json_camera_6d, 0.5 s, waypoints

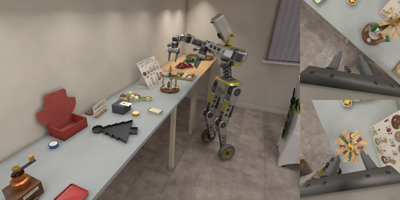R 219 -393 2002, -15 97 21, -82 -24 51, 63. L 412 -304 1823, -37 85 37, -3 -41 91, 48. Base. Camera 774, -1 -91 -41
{"right": {"position": [0.219, -0.393, 2.002], "rotation": [-0.548, 0.098, -0.831, -0.823, -0.242, 0.514], "gripper": 0.063}, "left": {"position": [0.412, -0.304, 1.823], "rotation": [-0.929, -0.324, -0.179, -0.033, -0.408, 0.912], "gripper": 0.048}, "base": [0.000, 0.000, 0.000]}

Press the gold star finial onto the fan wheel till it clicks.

{"right": {"position": [0.250, -0.392, 2.022], "rotation": [-0.763, -0.120, -0.634, -0.570, -0.336, 0.750], "gripper": 0.080}, "left": {"position": [0.411, -0.304, 1.823], "rotation": [-0.929, -0.324, -0.179, -0.033, -0.408, 0.913], "gripper": 0.048}, "base": [0.000, 0.000, 0.000]}
